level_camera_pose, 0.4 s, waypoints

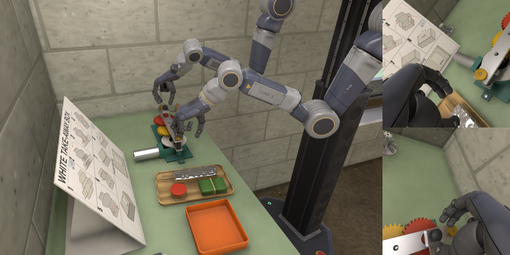R -104 445 963, 0 100 0, -93 0 37, 31, tips 15 24 124, 23 69 126, 6 70 125, -10 40 66, -21 39 60. L -4 446 715, 0 100 0, 99 0 -11, 36, tips 15 -21 124, 24 -72 126, 7 -72 125, -10 -40 66, -22 -39 59. Base. Camera 601, 0 51 86, 100 -1 0
R474611491500600500407500537031t500500500i500500500m500500500r500500500l500500500 L499611429500600500599500489036t500500500i500500500m500500500r500500500l500500500 B500500500

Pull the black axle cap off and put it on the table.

R474617491500600500407500537023t500504500i500496500m500496500r500500501l500500501 Li500501500m500501500
